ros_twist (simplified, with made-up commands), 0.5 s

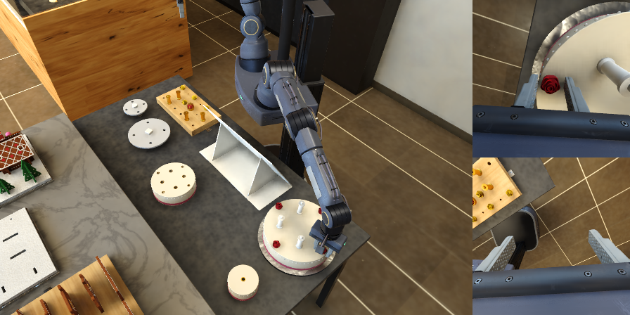R 375 -421 393, 0 0 -100, 0 -100 0, 110. L 69 826 93, 0 -1 -100, 64 -77 0, 39. Base. Camera 499 1327 1235, -15 -65 -75, -97 22 0

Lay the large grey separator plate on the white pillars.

right_twist: {linear: {x: 0.000, y: 0.000, z: 0.000}, angular: {x: 0.00, y: 0.00, z: 0.00}}
right_gripper: {position: 0.110}
left_twist: {linear: {x: 0.042, y: -0.058, z: 0.115}, angular: {x: 0.00, y: 0.00, z: 0.00}}
left_gripper: {position: 0.050}
cmd_vel: {linear: {x: 0.000, y: 0.000}, angular: {z: 0.000}}
